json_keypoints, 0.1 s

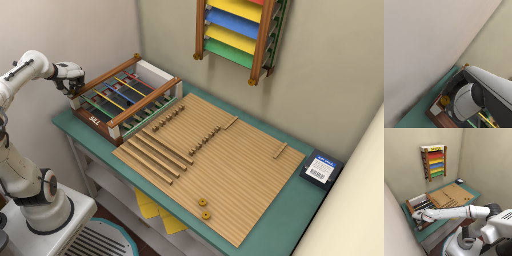R 499 210 147, 9 9 -99, 100 -1 9, 14, tips 6 49 174, 35 84 178, 8 84 177, -14 61 80, -31 60 72. Base. Camera -260 -710 1034, 64 28 -72, 42 -91 2
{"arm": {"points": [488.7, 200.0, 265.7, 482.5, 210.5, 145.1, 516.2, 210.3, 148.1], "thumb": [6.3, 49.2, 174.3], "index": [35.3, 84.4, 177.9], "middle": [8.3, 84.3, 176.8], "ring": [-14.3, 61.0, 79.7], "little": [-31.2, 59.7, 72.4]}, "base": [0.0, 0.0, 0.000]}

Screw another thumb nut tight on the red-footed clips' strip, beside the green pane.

{"arm": {"points": [487.7, 198.4, 267.8, 489.6, 212.4, 148.2, 509.8, 208.7, 149.8], "thumb": [35.3, 78.2, 164.3], "index": [30.5, 67.4, 171.9], "middle": [7.8, 72.3, 171.3], "ring": [-14.5, 61.6, 79.4], "little": [-30.5, 59.2, 72.7]}, "base": [-0.2, 0.0, 0.000]}
